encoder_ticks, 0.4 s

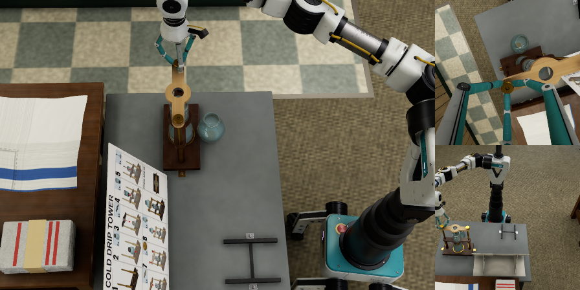R joints 102 29 -82 33 -97 103 135, 737 -305 310, -1 0 -100, 65 76 0, 22, tips 0 -18 198, 15 8 198, -15 8 198. Torso joints 306. Camera 561 590 1614, 2 -44 -90, -99 -10 3
3214,2377,1120,2428,948,3221,3580,22,0,-18,198,15,8,198,-15,8,198,306

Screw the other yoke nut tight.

3214,2374,1123,2421,947,3224,3760,19,0,8,189,-18,-10,182,14,-12,183,306
